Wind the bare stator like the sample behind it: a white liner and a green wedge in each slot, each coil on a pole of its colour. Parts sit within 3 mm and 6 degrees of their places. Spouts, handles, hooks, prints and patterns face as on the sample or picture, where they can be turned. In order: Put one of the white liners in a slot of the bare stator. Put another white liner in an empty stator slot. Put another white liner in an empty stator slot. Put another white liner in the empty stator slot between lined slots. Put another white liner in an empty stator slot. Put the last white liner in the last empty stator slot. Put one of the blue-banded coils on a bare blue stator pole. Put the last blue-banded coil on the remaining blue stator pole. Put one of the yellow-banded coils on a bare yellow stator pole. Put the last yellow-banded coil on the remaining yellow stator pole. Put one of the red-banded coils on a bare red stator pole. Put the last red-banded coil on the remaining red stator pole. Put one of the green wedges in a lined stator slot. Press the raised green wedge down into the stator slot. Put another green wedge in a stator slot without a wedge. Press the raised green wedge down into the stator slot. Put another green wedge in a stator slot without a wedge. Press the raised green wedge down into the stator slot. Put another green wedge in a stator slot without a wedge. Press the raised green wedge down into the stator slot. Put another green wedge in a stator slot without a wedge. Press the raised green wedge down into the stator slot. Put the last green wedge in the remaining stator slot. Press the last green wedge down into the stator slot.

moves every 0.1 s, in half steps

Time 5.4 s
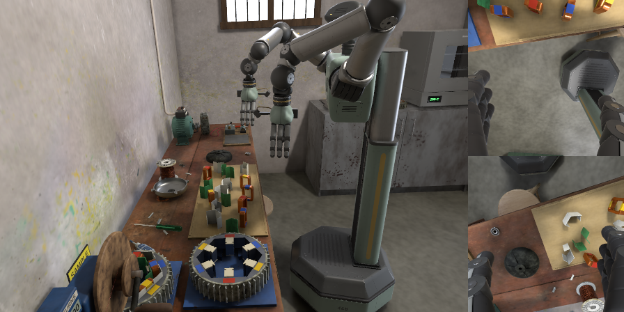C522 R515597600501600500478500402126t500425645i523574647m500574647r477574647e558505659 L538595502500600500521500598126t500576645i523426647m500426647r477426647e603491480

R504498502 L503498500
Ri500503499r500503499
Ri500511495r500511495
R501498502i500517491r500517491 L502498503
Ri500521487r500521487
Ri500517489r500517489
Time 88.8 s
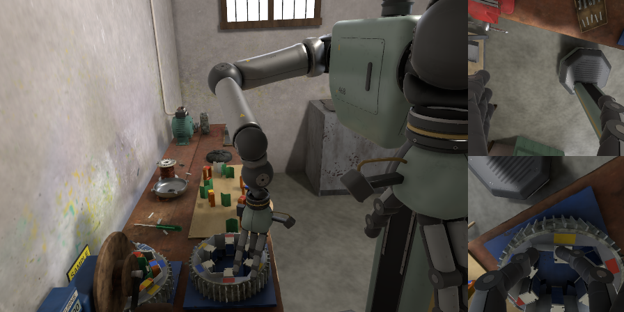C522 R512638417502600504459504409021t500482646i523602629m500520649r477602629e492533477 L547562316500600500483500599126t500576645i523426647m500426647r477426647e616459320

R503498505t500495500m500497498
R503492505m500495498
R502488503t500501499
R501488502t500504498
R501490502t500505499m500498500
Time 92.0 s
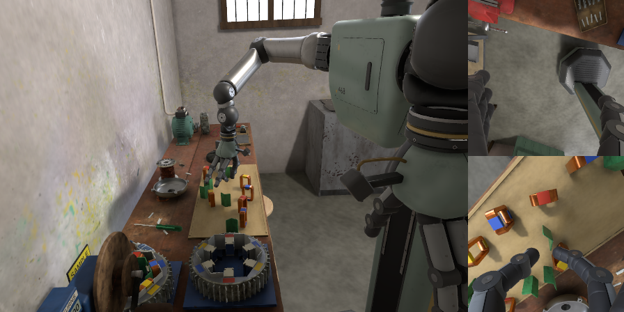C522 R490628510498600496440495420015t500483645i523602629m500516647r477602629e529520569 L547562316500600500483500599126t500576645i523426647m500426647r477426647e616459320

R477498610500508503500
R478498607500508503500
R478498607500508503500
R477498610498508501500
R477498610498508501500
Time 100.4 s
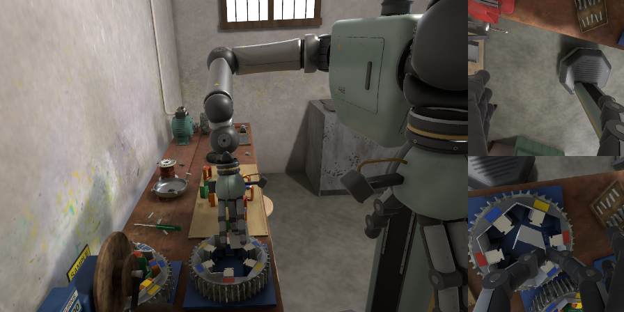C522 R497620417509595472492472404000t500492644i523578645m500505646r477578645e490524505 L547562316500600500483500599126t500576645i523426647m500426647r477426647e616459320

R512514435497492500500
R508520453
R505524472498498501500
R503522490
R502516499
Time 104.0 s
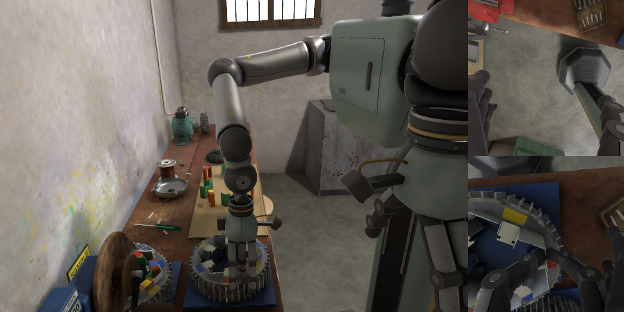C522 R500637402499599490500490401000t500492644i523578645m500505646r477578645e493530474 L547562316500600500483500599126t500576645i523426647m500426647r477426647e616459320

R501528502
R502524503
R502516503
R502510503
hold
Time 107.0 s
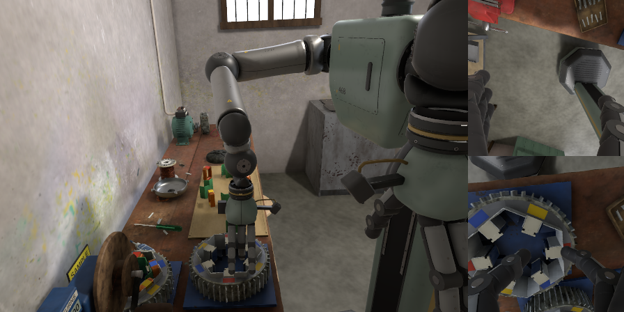C522 R501629412499600490497490401040t500470645i523600631m500528647r477598633e491527483 L547562316500600500483500599126t500576645i523426647m500426647r477426647e616459320

R503482601504508499500t500491500e491476580
R504494605504508499500t500495500r500503497e496484584
R506498604503506498500m500503500
R506498604502508499500r500502498
R505500607504508499500r500504496
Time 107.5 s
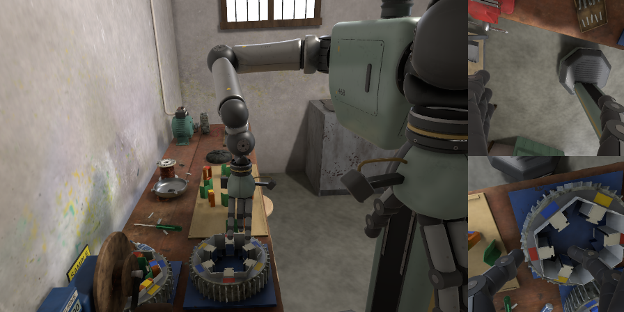C522 R501628440499600493490492401053t500464645i523603629m500535647r477599632e490523508 L547562316500600500483500599126t500576645i523426647m500426647r477426647e617459321

R504500605504508499500r500504496
R504500605504508499500e523488591
R506502604503506498500e531488591
R503506601502506499500e538492591
R503516591502506499500
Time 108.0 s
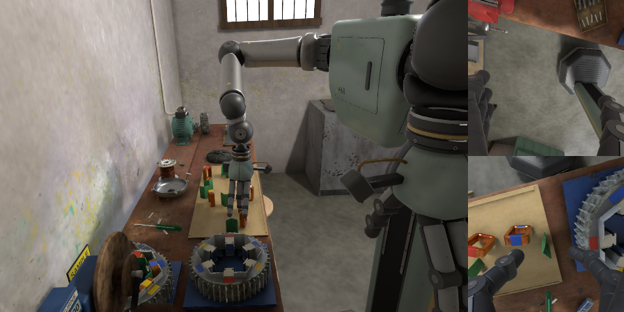C522 R502629468499600495483495402053t500464645i523603629m500535647r477599632e498521534 L547562316500600500483500599126t500576645i523426647m500426647r477426647e616459320

R503524574503506500500
R503532552503504500500
R502538530502504499500
R502534513
R501524504
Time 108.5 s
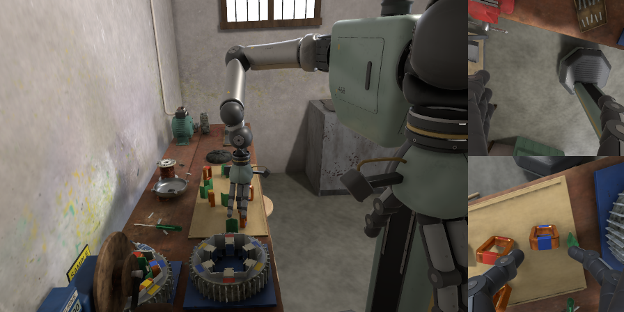C522 R502637478500600497480497402053t500464645i523603629m500535647r477599632e504525543 L547562316500600500483500599126t500576645i523426647m500426647r477426647e616459320

R503512500
hold
hold
hold
R501502502
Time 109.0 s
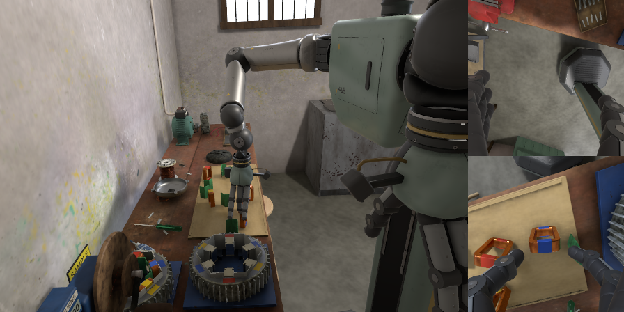C522 R502639478500600497480497402053t500464645i523603629m500535647r477599632e504526543 L547562316500600500483500599126t500576645i523426647m500426647r477426647e616459320

R502514503501500502500
R502526503
R502528503
R501522502500500500500
R502512503
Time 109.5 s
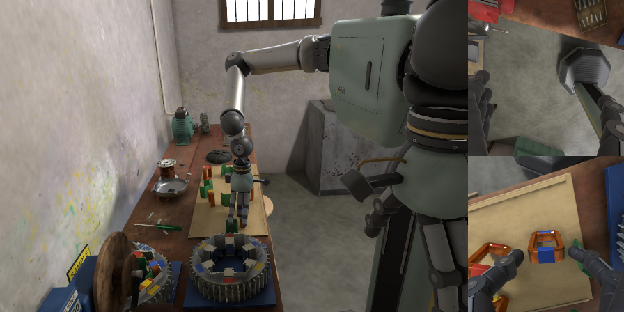C522 R502645478499600497480497402053t500464645i523603629m500535647r477599632e503530542 L547562316500600500483500599126t500576645i523426647m500426647r477426647e616459320

hold
hold
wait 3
R502500499
hold
R500498500
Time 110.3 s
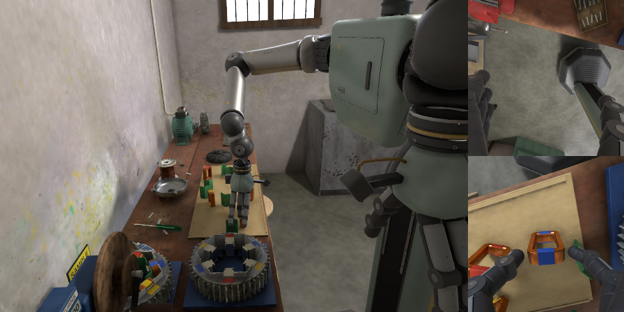C522 R502645478499600497480497402053t500464645i523603629m500535647r477599632e503530541 L547562316500600500483500599126t500576645i523426647m500426647r477426647e616459320

hold
hold
R501502502t500502500m500498500r500503497
Rt500505500m500495500
R503502500
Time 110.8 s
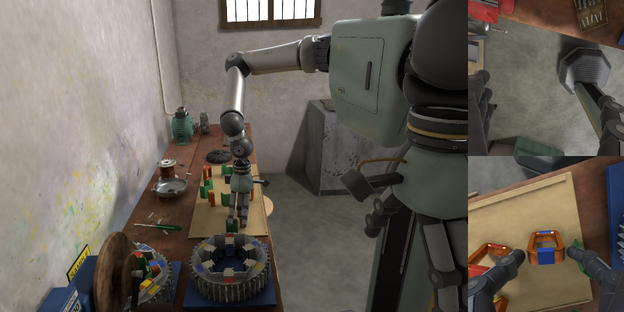C522 R502645478499600497480497402049t500466645i523603629m500532647r477599632e503530541 L547562316500600500483500599126t500576645i523426647m500426647r477426647e616459320

Rt500505500m500495500
Rt500505500m500494500
Rt500505500m500494500
R501500502t500503500m500495499
Rt500508498i500498502m500486496r500501499
Rt500514496i500494505m500477492r500498501
Rt500517495i500492506m500475491r500495504
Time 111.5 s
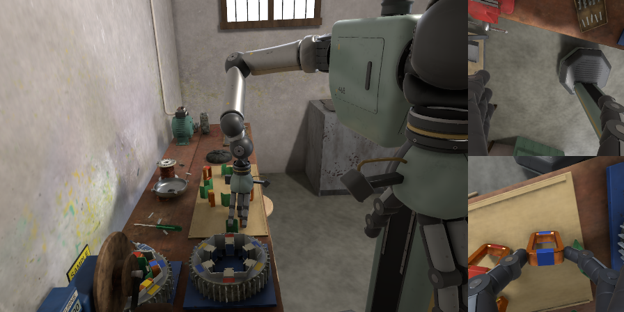C522 R502645478499600497480497402040t500470645i523599632m500528646r477595635e503531541 L547562316500600500483500599126t500576645i523426647m500426647r477426647e616459320

Rt500518495i500493506m500475491r500495504
Rt500517495i500494505r500496503
Ri500506495r500503497
Ri500503497r500503497
hold
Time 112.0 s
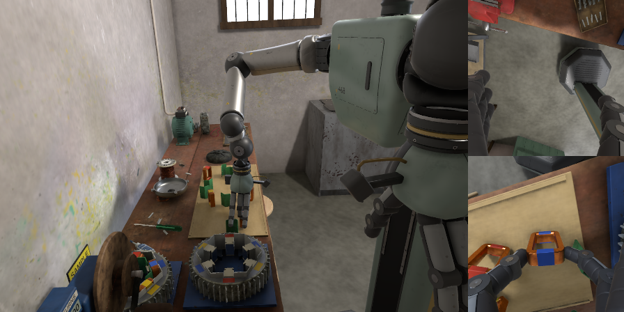C522 R502646478499600497480497402039t500470645i523596635m500528646r477591639e503531541 L547562316500600500483500599126t500576645i523426647m500426647r477426647e616459320

Ri500503497
Ri500504497r500504497
Ri500504497r500504497
hold
hold
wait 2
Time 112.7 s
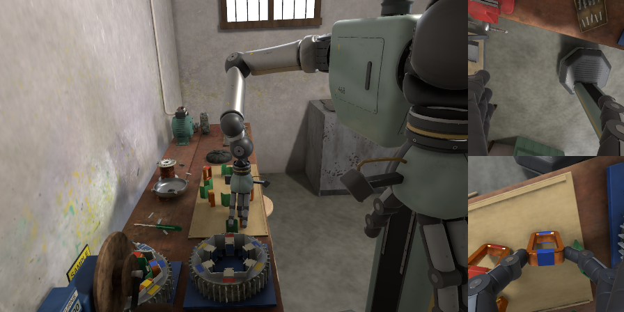C522 R502645478499600497480497402039t500470645i523598634m500528646r477591639e503531541 L547562316500600500483500599126t500576645i523426647m500426647r477426647e616459320

R503490500e496488498
R503480500
R500466500
R501452502
R501436502
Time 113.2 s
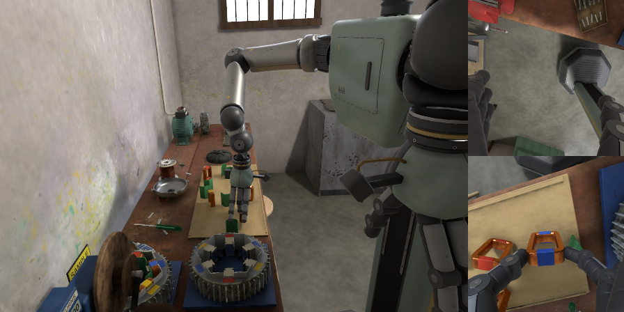C522 R502640478499600497480497402039t500470645i523598633m500528646r477591639e503526542 L547562316500600500483500599126t500576645i523426647m500426647r477426647e616459320

R502426496500498500500
R502424472501486502500
R500430446502472506500e468456449
R497450421503464508500e457464420 Le497500500
R497472406502462506500e455482402
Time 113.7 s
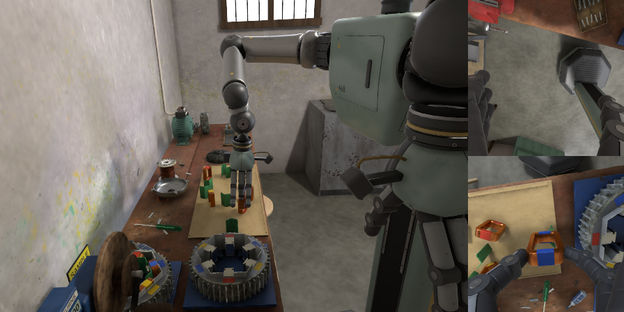C522 R502622470496600497494497400039t500470645i523598633m500528646r477591639e498515534 L547562316500600500483500599126t500576645i523426647m500426647r477426647e616458320

R500488400500464507500e460496399
R500492400499464508500e467496398
R499498402499464508500e475500400
R499502405497464507500e483506411
R498506415497468507500e489506427
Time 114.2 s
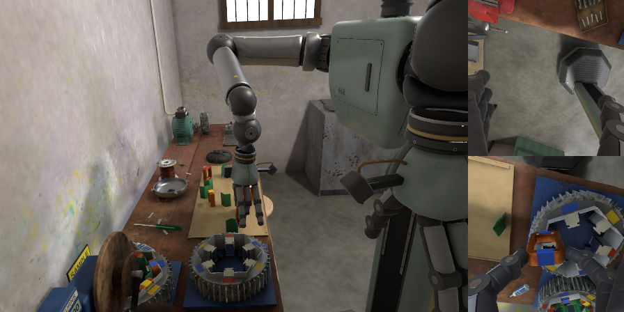C522 R501620440491599495532498405039t500470645i523598633m500528646r477591639e490515507 L547562316501600500483500599126t500576645i523426647m500426647r477426647e617459320

R499508430497472507500e494508433
R500518448496476505500e496516449
R500522466497482502500e498516470
R501522484498490501500
R502516496
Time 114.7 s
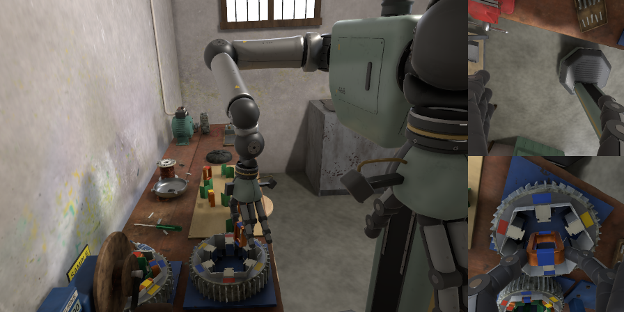C522 R500625427489599491550498413039t500470645i523598633m500528646r477591639e489518495 L547562316500600500483500599126t500576645i523426647m500426647r477426647e616459320

R501508502498500501500
hold
hold
hold
hold
R503508505
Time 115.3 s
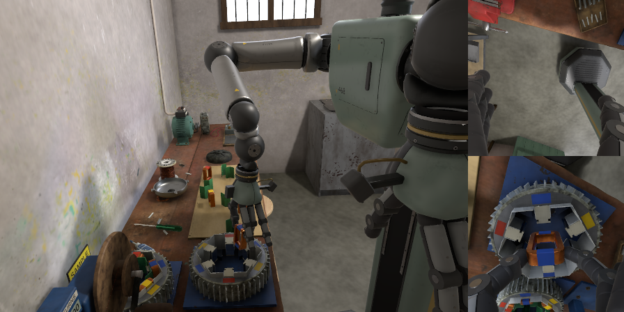C522 R500626426488599491550498413039t500470645i523598633m500528646r477591638e489519495 L547562316500600500483500599126t500576645i523426647m500426647r477426647e616459320

R505522507
R503536505
R501542502
R504548502
R502548503
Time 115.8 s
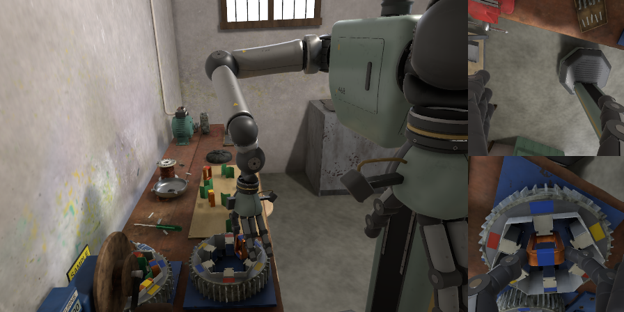C522 R501637427488599491550498413039t500470645i523598633m500528646r477591638e490527494 L547562316500600500483500599126t500576645i523426647m500426647r477426647e616459320

R505540504
R502528503
R502516503
R504506502
R505500504500500497500
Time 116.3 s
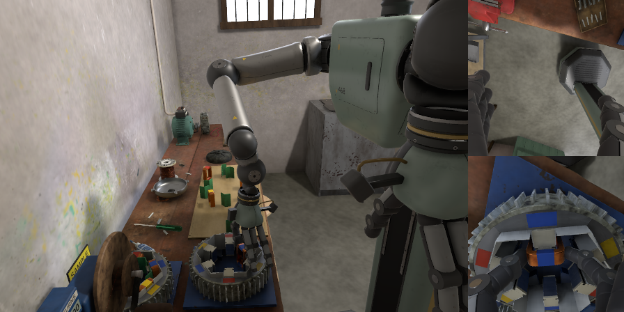C522 R501644427488599491550498413039t500470645i523598633m500528646r477592638e490532493 L547562316500600500483500599126t500576645i523426647m500426647r477426647e616459320

R509500506504500492500
R510500507506500488500e499492488
R510500507508500487500e500494486
R511500509506500488500
R516500508504500492500
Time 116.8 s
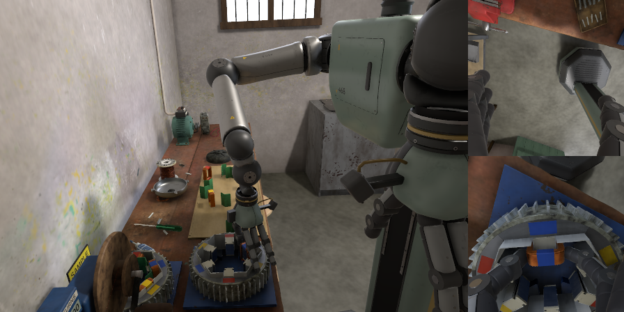C522 R504644429498600496550498413039t500470645i523598633m500528646r477592638e490531492 L547562316500600500483500599126t500576645i523426647m500426647r477426647e616459320

R514500510502500496500
R514500510
hold
R505500504
hold
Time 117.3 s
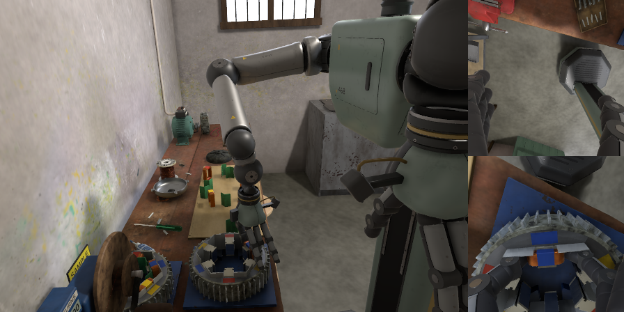C522 R506644430500600497550498413039t500470645i523598633m500528646r477592638e490532492 L547562316500600500483500599126t500576645i523426647m500426647r477426647e616459320

hold
Rt500513497i500502498m500481494
Rt500504499i500501499m500493499r500501499
Rt500499500i500499500m500501500r500501500
R501498502
Ri500502499m500501500r500501499
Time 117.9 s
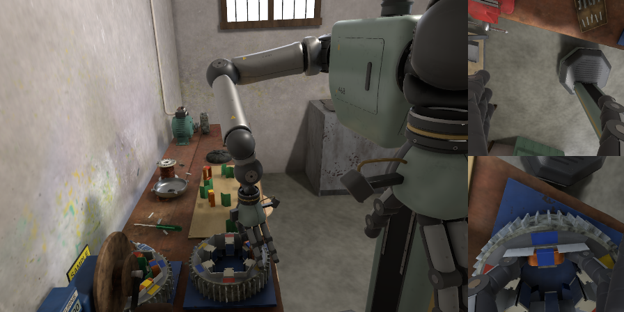C522 R506644430500600497550498413042t500468645i523594637m500529647r477591638e490532492 L547562316500600500483500599126t500576645i523426647m500426647r477426647e616459320

R501496502t500499500m500501500
R503488500t500497500m500503500
R501476502t500494500i500503497m500507500r500503498
R501456509500498500500t500494500i500504497m500508500r500507495
R501442519500494500500t500497500i500504496m500504500r500508493
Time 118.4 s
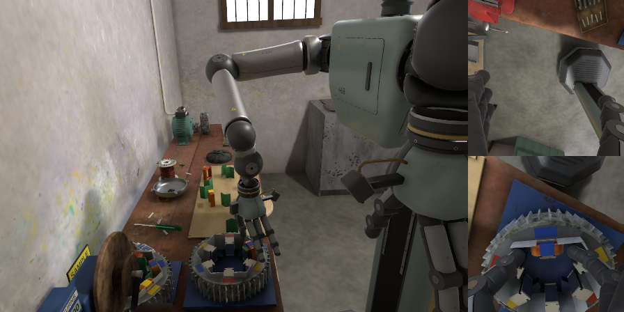C522 R506637431500600497551497414054t500464645i523599632m500535647r477596635e490528494 L547562316500600500483500599126t500576645i523426647m500426647r477426647e616459320

R503440545500488500500i500504497r500507494
R503450576500482500500e501450573
R504466598500478500500
R503484608500478500500
R504494613502478499500r500504496
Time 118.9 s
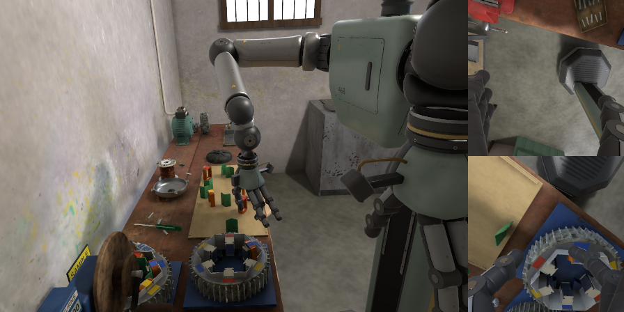C522 R507628451500600497564497423055t500463645i523602629m500536647r477598633e491518515 L547562316500600500483500599126t500576645i523426647m500426647r477426647e616459320

R505498610502478499500e533482604
R505500607502478499500r500503498e540488601
R505500607502478499500e557510614 Le494500499
R506500611502478499500r500504496e572518621
R505500610500478500500e581518614
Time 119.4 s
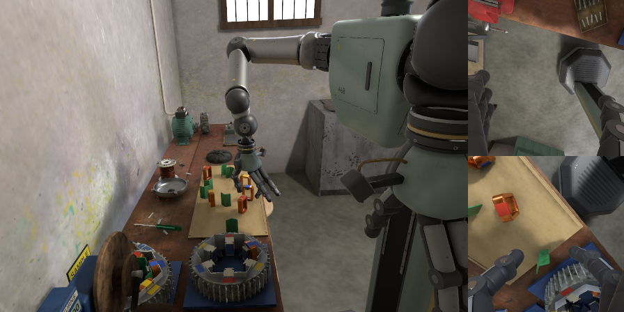C522 R507628483502600497580497440055t500463645i523602629m500536647r477601631e505518546 L547562316500600500483500599126t500576645i523426647m500426647r477426647e616459320

R504500613502478499500e590516605
R506500611502478499500e594506590
R505502607502478499500e597512578
R505508600500480500500
R504516588500482500500
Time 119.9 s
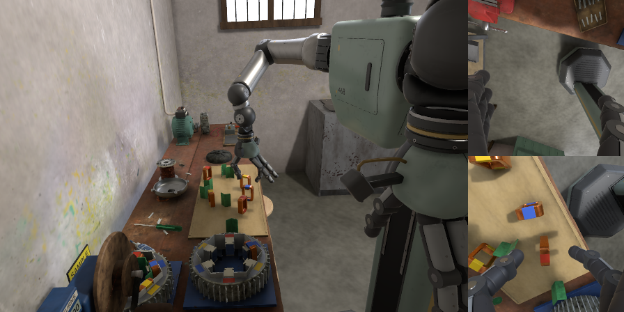C522 R508629512503600497590496457055t500463645i523602629m500536647r477602629e532522571 L547562316500600500483500599126t500576645i523426647m500426647r477426647e616459320

R502526572503484500500
R504536546503488500500
R500538524501490502500
R500530510
R502520503
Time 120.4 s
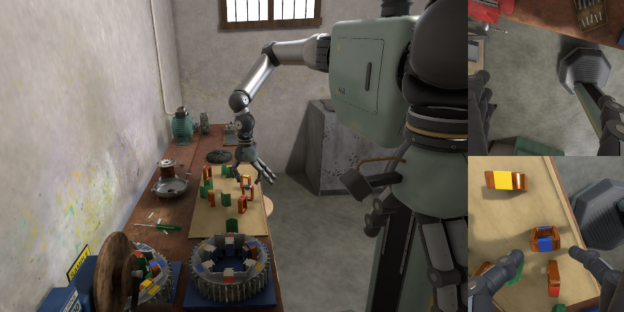C522 R508638521503600499594497465055t500463645i523602629m500536647r477602629e539524574 L547562316500600500483500599126t500576645i523426647m500426647r477426647e616459320

hold
R502502499500500500500
hold
hold
R500512500
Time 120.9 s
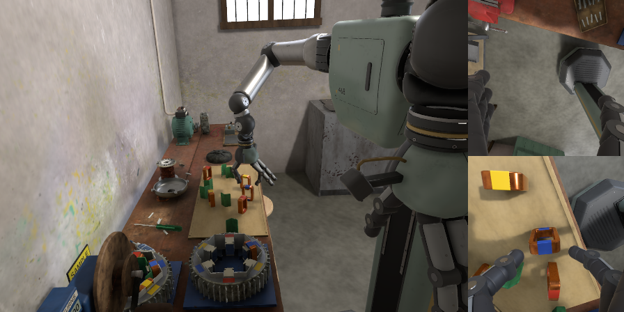C522 R508639521503600499594497465055t500463645i523602629m500536647r477602629e539524574 L547562316500600500483500599126t500576645i523426647m500426647r477426647e616459320

R501526502502498499500
R501528502
R500522500500498500500
hold
R503502500
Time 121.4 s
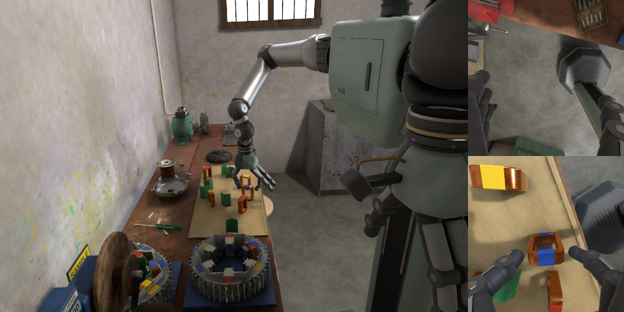C522 R508645521504600499594496466055t500463645i523602629m500536647r477602629e535526572 L547562316500600500483500599126t500576645i523426647m500426647r477426647e616459320

hold
hold
R500500500t500502500m500498500
R500502500t500505500m500495500
Rm500495500
Rt500505500m500495500
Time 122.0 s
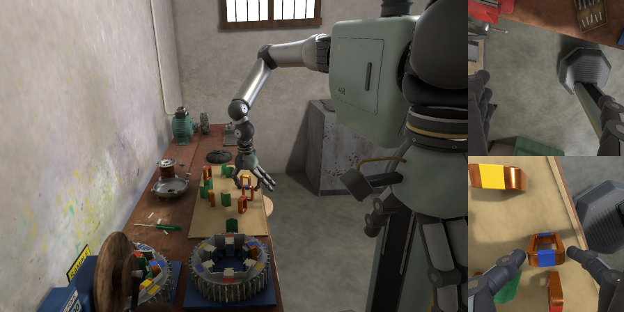C522 R508645521503600499594497466048t500466645i523602629m500532647r477602629e535526572 L547562316500600500483500599126t500576645i523426647m500426647r477426647e616459320

Rt500505500m500495500
R503500500t500505500m500495500
Rt500501500m500499500
Rt500506499i500499501m500490498r500498502
Rt500512497i500496503m500481494r500496504
Rt500516495i500493506m500474491r500494505
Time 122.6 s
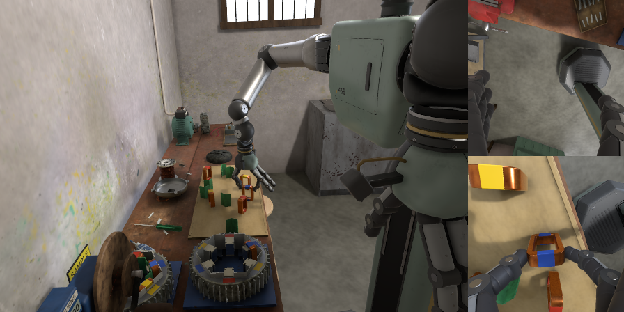C522 R508645521503600499594497466040t500470645i523600632m500528646r477600631e535527572 L547562316500600500483500599126t500576645i523426647m500426647r477426647e616459320

Rr500494505
Rt500517495i500494505m500475492r500494505
Ri500503497r500506494
Ri500503497r500506495
Ri500503497r500503497
Ri500503497r500503497
Ri500504497r500503497
